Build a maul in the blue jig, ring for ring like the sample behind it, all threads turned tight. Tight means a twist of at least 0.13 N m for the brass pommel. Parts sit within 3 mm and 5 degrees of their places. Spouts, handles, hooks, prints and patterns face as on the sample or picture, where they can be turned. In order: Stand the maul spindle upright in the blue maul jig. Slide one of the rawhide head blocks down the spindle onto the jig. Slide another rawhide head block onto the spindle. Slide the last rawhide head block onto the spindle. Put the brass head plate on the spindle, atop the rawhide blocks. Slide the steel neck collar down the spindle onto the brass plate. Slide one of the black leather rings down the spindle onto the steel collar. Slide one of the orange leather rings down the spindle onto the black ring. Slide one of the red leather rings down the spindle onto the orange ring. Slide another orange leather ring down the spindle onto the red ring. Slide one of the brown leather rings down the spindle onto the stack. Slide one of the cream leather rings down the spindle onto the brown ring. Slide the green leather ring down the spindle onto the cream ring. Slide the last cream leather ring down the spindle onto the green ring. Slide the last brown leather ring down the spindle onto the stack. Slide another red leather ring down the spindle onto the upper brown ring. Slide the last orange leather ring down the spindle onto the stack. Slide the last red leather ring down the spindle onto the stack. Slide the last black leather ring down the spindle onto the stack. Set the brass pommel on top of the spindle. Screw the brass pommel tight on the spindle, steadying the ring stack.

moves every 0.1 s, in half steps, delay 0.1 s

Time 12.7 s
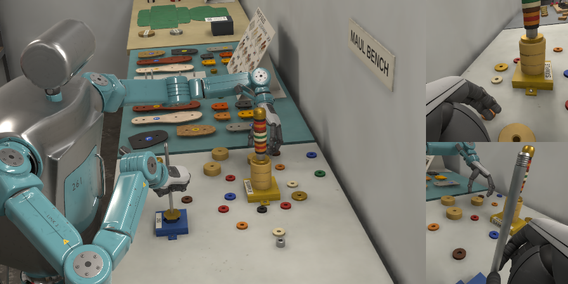C526 R463700595481587546589496545000t518535607i519554609m507545563e429687497 L526712683462587467434500575067t515494624i521412626m504412625e461673709

R496502503500498500500e498502500
hold
hold
R500498500500498500500
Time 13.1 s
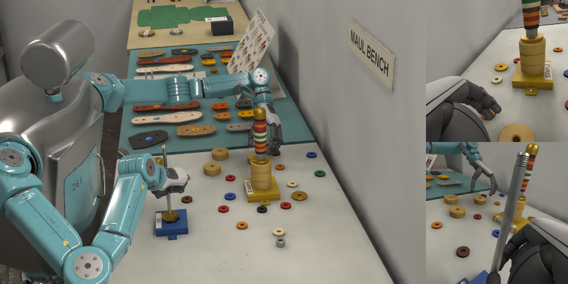C526 R462701596481587546589496545000t518535607i519554609m507545563e428688497 L526712683462587467434500575067t515494624i521412626m504412625e461673709

R502500500502492500500
R504502499504488501500
R504506499504490501500
R502508498
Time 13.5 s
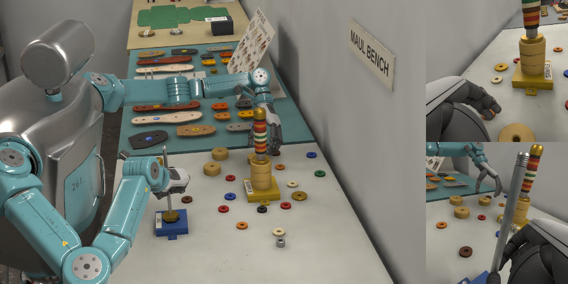C526 R462701596478586546587495550000t518535607i519554609m507545563e428688497 L526712683462587467434500575067t515494624i521412626m504412625e461673709

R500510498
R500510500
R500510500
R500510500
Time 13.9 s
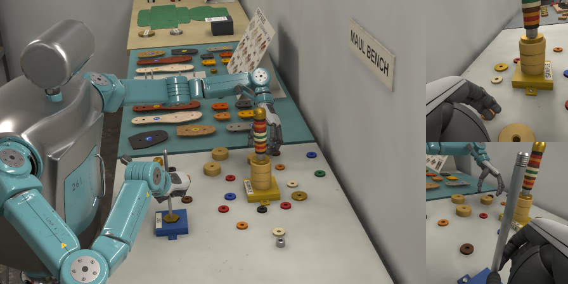C526 R462704596477585547586495551000t518535607i519554609m507545563e427689497 L526712683462587467434500575067t515494624i521412626m504412625e461673709

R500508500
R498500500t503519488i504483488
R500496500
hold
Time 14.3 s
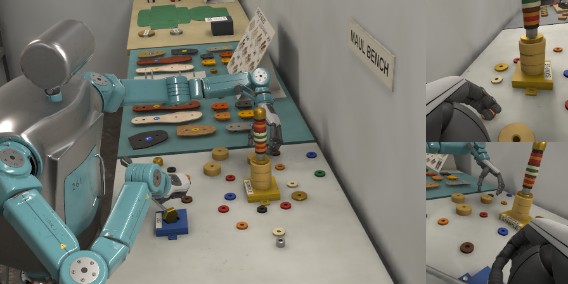C526 R462705596477585547586495551000t518540605i520549606m507545563e426690497 L526712683462587467434500575067t515494624i521412626m504412625e461673709

Rt503521487i504483487
Rt503521486
Ri504483486
Rt503518488i504485488
Rt503516489i504487489
Rt502512491i503490492m500501498
Rt501509493i502493494m500501497
Rt501506495i502496496
R496502503498500500500t501503496i501498497
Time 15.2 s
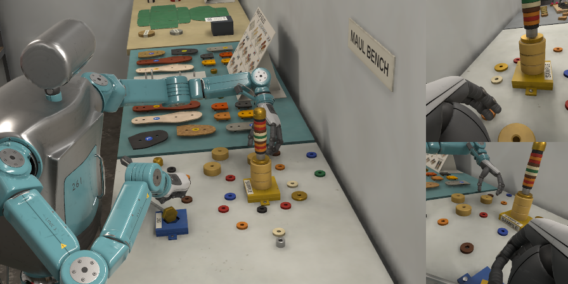C526 R462705596477585547586495551000t517540606i519550607m507546561e426690497 L526712683462587467434500575067t515494624i521412626m504412625e461673709

R492508513492500501500t500498499i500504500m500499503
R484516527482502505500t500489501i498512502m500499507
R475524538475502506500t500486502i498517503m500498513
R468530547469502509500i498513502
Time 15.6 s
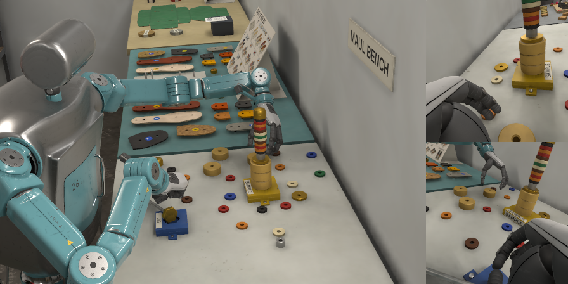C526 R460707599475589539586501551001t517535605i520558607m507544565e430690500 L526712683462587467434500575067t515494624i521412626m504412625e461673709

R467532551465502509500t500495501i498506500m499500507
R467534551467502509500
R468534547473502506500
R471532540479500505500t500501500i500499500
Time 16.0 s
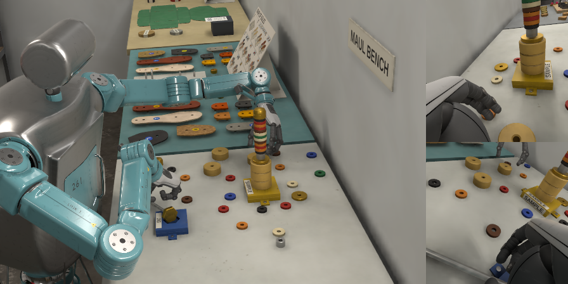C526 R452715609470594518586519547013t517527606i518567608m506544574e441688517 L526712683462587467434500575067t515494624i521412626m504412625e461673709

R475530536488500504500
R478530531494500501500
R482528527
R487522522t500501500i500499500
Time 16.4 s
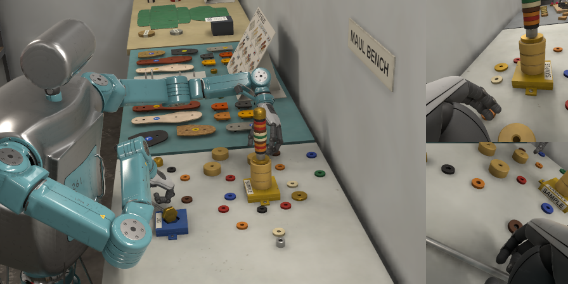C526 R447720616468594510586524545013t517528606i518566608m506544574e444690529 L526712683462587467434500575067t515494624i521412626m504412625e461673709

R494512513
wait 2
Ri500499500
Rt500504500i500495500
hold
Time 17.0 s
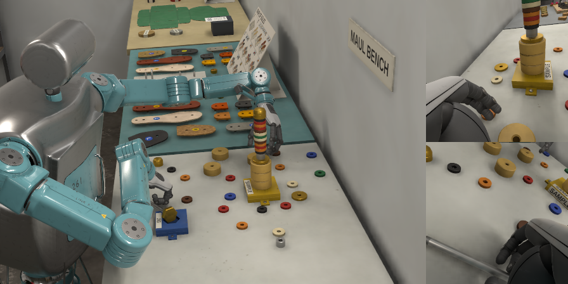C526 R446723619468594510586524546011t517528606i518566608m506544574e443692532 L526712683462587467434500575067t515494624i521412626m504412625e461673709

Rt500504500i500495500
Ri500495500
Rt500502500i501495500
Rt500498500i501494500
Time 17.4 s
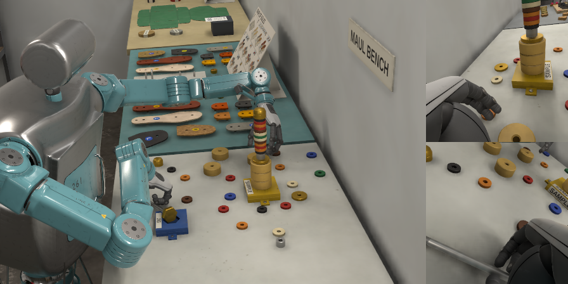C526 R446723619468594510586524546004t518533607i518560608m506544574e443692532 L526712683462587467434500575067t515494624i521412626m504412625e461673709

Rt500497500i501494500
Ri500494500
Rt500504499i500497498
R498500500t501509496i501495495m500500497
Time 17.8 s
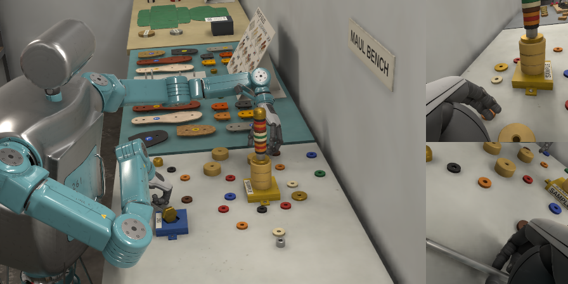C526 R446723619468594510586524545003t517530607i519554609m506544574e443692531 L526712683462587467434500575067t515494624i521412626m504412625e461673709

Rt501513494i502492493
R500500500i502490493m500500497
Rt501512495i502489494m500500497
R500500500i502488493m500500497
